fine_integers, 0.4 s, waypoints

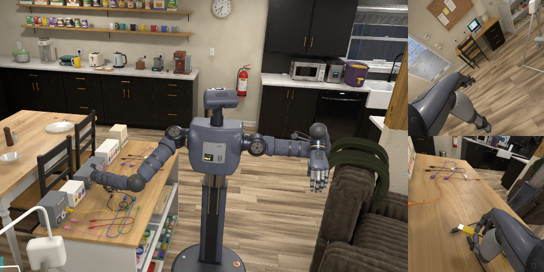R 66 -635 59, -24 -26 -94, -73 68 0, 0, tips 17 36 106, 19 54 108, 7 44 68, -10 41 60, -22 40 55. L 410 452 472, 0 0 -100, -100 0 0, 96, tips 15 12 123, 21 -106 124, 4 -106 125, -13 -107 122, -28 -104 102. Base. Camera 1615 120 1198, -90 -11 -42, -13 99 4
6574,-63478,5904,11135,-25757,2026,0,1750,3606,10581,1884,5353,10801,680,4416,6763,-994,4121,6019,-2162,4037,5478,41040,45186,47221,22210,-22217,-7,9600,1501,1197,12309,2111,-10566,12424,400,-10619,12530,-1256,-10691,12154,-2816,-10437,10222,0,0,0

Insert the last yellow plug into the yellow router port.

13826,-67094,5824,17458,-22452,3307,2,1763,3835,10481,1890,5201,10683,677,4428,6769,-984,4143,5990,-2091,4013,5409,41034,45187,47226,22207,-22214,4,9600,1501,1196,12309,2111,-10564,12424,400,-10617,12530,-1256,-10692,12154,-2815,-10436,10223,22,0,-1
